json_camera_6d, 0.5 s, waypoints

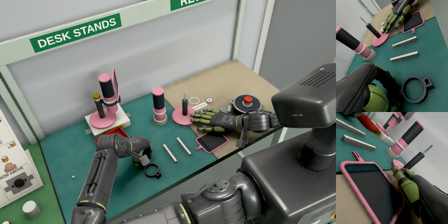R 178 89 1148, -22 50 83, -84 -53 10, 30, tips 56 104 75, 27 143 97, 4 155 100, -17 145 98, -40 122 85. L -89 173 1005, 4 70 71, -51 63 -59, 16, tips 14 -30 124, 25 -60 126, 6 -61 125, -10 -40 62, -21 -40 56. Base. Camera 1647, -4 -71 -71
{"right": {"position": [0.178, 0.089, 1.148], "rotation": [-0.494, 0.680, -0.542, -0.841, -0.532, 0.098], "gripper": 0.030, "thumb": [0.056, 0.104, 0.075], "index": [0.027, 0.143, 0.097], "middle": [0.004, 0.155, 0.100], "ring": [-0.017, 0.145, 0.098], "little": [-0.040, 0.122, 0.085]}, "left": {"position": [-0.089, 0.173, 1.005], "rotation": [0.861, 0.337, -0.382, -0.507, 0.626, -0.593], "gripper": 0.016, "thumb": [0.014, -0.030, 0.124], "index": [0.025, -0.060, 0.126], "middle": [0.006, -0.061, 0.125], "ring": [-0.010, -0.040, 0.062], "little": [-0.021, -0.040, 0.056]}, "base": [0.000, 0.000, 0.000]}

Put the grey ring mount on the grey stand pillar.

{"right": {"position": [0.184, 0.106, 1.162], "rotation": [-0.487, 0.681, -0.546, -0.864, -0.467, 0.188], "gripper": 0.016, "thumb": [0.056, 0.104, 0.075], "index": [0.026, 0.131, 0.109], "middle": [0.009, 0.124, 0.124], "ring": [-0.017, 0.145, 0.098], "little": [-0.039, 0.122, 0.086]}, "left": {"position": [-0.081, 0.151, 0.990], "rotation": [0.878, 0.315, -0.360, -0.477, 0.638, -0.604], "gripper": 0.001, "thumb": [0.017, -0.043, 0.121], "index": [0.023, -0.052, 0.123], "middle": [0.006, -0.056, 0.123], "ring": [-0.010, -0.040, 0.058], "little": [-0.021, -0.040, 0.053]}, "base": [0.000, 0.000, 0.000]}
